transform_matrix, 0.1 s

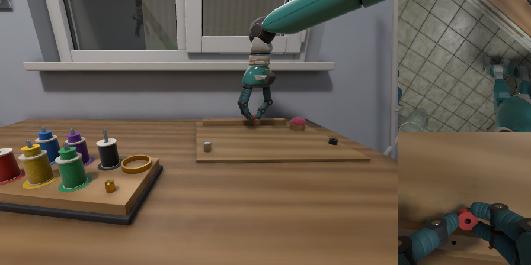R 532 -506 58, 0 -2 -100, 38 93 -2, 11, tips 0 -14 145, 12 14 146, -12 14 147. L 369 379 480, 0 0 -100, 0 -100 0, 126, tips 0 75 145, 12 -74 147, -12 -74 147. Base. Head -34 20. Camera 173 -52 196, 78 -53 -34, -56 -83 0
right matrix: -0.926 0.377 0.001 0.532 0.376 0.926 -0.018 -0.506 -0.008 -0.017 -1.000 0.058; gripper: 0.011; thumb: 0.000 -0.014 0.145; index: 0.012 0.014 0.146; middle: -0.012 0.014 0.147
left matrix: 1.000 0.001 -0.001 0.369 0.001 -1.000 0.000 0.379 -0.001 0.000 -1.000 0.480; gripper: 0.126; thumb: 0.000 0.075 0.145; index: 0.012 -0.074 0.147; middle: -0.012 -0.074 0.147
base: 0.000 0.000 0.000
head: -0.593 0.347

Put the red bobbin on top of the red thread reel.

right matrix: -0.926 0.376 -0.001 0.535 0.376 0.926 -0.017 -0.454 -0.005 -0.017 -1.000 0.074; gripper: 0.000; thumb: 0.000 -0.005 0.142; index: 0.012 0.008 0.144; middle: -0.012 0.007 0.144
head: -0.591 0.347
